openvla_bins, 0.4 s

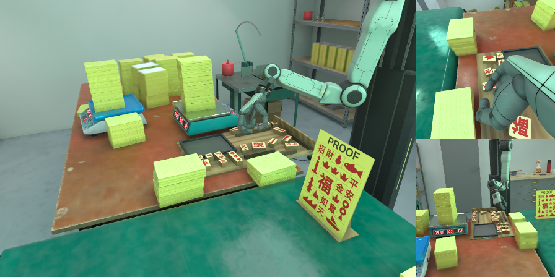R 196 -25 1196, 23 96 -15, -95 26 19, 9, tips 22 37 129, 24 76 130, 8 52 90, -14 48 80. Base. Camera 1439, -4 -90 -44

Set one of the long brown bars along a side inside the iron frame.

164 147 147 173 195 168 19 128 128 128 128 128 128 128 128 128 128 128 128 128 128 128
